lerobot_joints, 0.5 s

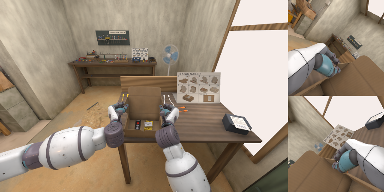R joints 38 10 -22 122 -35 -63 121, 771 -123 995, 90 38 -21, 39 -92 1, 0, tips 23 50 153, 29 68 154, 6 67 153. L joints 82 48 -77 121 162 80 -10, 782 128 995, 85 -47 -22, -48 -87 -1, 0, tips 25 -47 153, 35 -65 155, 6 -65 153. Torso joints 437. Base. Head 0 31. Camera 226 0 1414, 85 0 -52, 0 -100 0
{"right_j1.pos": 38.4, "right_j2.pos": 9.9, "right_j3.pos": -21.5, "right_j4.pos": 121.8, "right_j5.pos": -34.6, "right_j6.pos": -62.8, "right_j7.pos": 120.8, "right_grip.pos": 0, "right_thumb_x.pos": 22.8, "right_thumb_y.pos": 49.7, "right_thumb_z.pos": 152.9, "right_index_x.pos": 29.1, "right_index_y.pos": 68.3, "right_index_z.pos": 154.3, "right_middle_x.pos": 6.3, "right_middle_y.pos": 67.2, "right_middle_z.pos": 153.0, "left_j1.pos": 81.6, "left_j2.pos": 47.5, "left_j3.pos": -77.5, "left_j4.pos": 121.3, "left_j5.pos": 162.2, "left_j6.pos": 80.1, "left_j7.pos": -9.9, "left_grip.pos": 0, "left_thumb_x.pos": 24.8, "left_thumb_y.pos": -47.5, "left_thumb_z.pos": 153.3, "left_index_x.pos": 34.6, "left_index_y.pos": -65.4, "left_index_z.pos": 155.3, "left_middle_x.pos": 5.6, "left_middle_y.pos": -65.1, "left_middle_z.pos": 152.8, "t1.pos": 436.7, "forward.pos": 0.0, "left.pos": 0.0, "turn_left.pos": 0.0, "pan.pos": 0.0, "tilt.pos": 31.5}

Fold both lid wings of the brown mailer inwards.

{"right_j1.pos": 39.0, "right_j2.pos": 18.3, "right_j3.pos": -19.4, "right_j4.pos": 122.2, "right_j5.pos": -19.5, "right_j6.pos": -56.1, "right_j7.pos": 118.1, "right_grip.pos": 0, "right_thumb_x.pos": 24.8, "right_thumb_y.pos": 72.7, "right_thumb_z.pos": 143.9, "right_index_x.pos": 28.9, "right_index_y.pos": 51.4, "right_index_z.pos": 147.4, "right_middle_x.pos": 6.7, "right_middle_y.pos": 58.3, "right_middle_z.pos": 148.4, "left_j1.pos": 82.6, "left_j2.pos": 53.7, "left_j3.pos": -77.7, "left_j4.pos": 120.5, "left_j5.pos": 163.4, "left_j6.pos": 64.2, "left_j7.pos": -9.2, "left_grip.pos": 0, "left_thumb_x.pos": 24.0, "left_thumb_y.pos": -72.4, "left_thumb_z.pos": 143.2, "left_index_x.pos": 29.2, "left_index_y.pos": -46.5, "left_index_z.pos": 146.7, "left_middle_x.pos": 6.6, "left_middle_y.pos": -59.6, "left_middle_z.pos": 150.6, "t1.pos": 436.7, "forward.pos": 0.1, "left.pos": 0.0, "turn_left.pos": 0.0, "pan.pos": 0.0, "tilt.pos": 31.5}
